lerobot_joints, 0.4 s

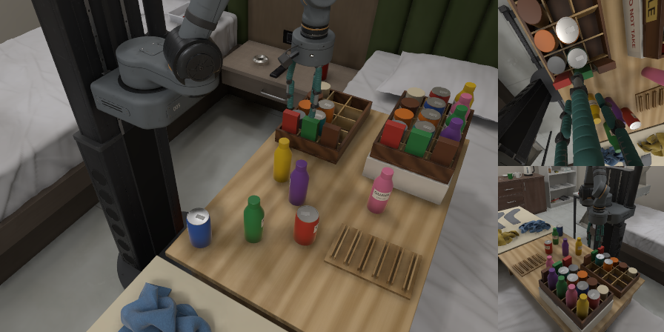R joints 5 -60 19 124 -11 43 -69, 387 225 961, 0 0 -100, 92 39 0, 64. Torso joints 784. Base. Camera 719 -603 1562, -38 62 -69, 85 53 0
{"j1.pos": 5.0, "j2.pos": -59.6, "j3.pos": 18.9, "j4.pos": 124.2, "j5.pos": -11.3, "j6.pos": 43.1, "j7.pos": -69.4, "grip.pos": 50, "t1.pos": 783.6, "forward.pos": 0.0, "left.pos": 0.0, "turn_left.pos": 0.0}

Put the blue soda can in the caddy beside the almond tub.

{"j1.pos": 14.0, "j2.pos": -60.0, "j3.pos": 8.2, "j4.pos": 137.8, "j5.pos": -10.9, "j6.pos": 40.2, "j7.pos": -56.4, "grip.pos": 53, "t1.pos": 783.6, "forward.pos": 0.0, "left.pos": -0.1, "turn_left.pos": 0.0}
